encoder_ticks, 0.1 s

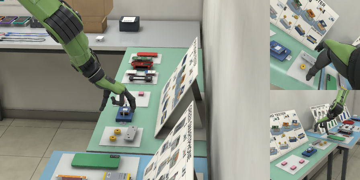R joints -46 52 102 -66 120, 175 -523 116, 0 -4 -100, 9 -100 4, 96, tips 15 -11 123, 24 104 124, 6 105 125, -10 40 66. Torso joints 942. Base. Camera -1255 -899 869, 89 19 -42, 20 -98 -2
1526,2636,3210,1300,3416,96,15,-11,123,24,104,124,6,105,125,-10,40,66,942,0,0,2048

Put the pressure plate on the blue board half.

1566,2605,3139,1336,3387,76,15,3,124,24,89,125,6,93,125,-10,40,66,942,0,0,2048
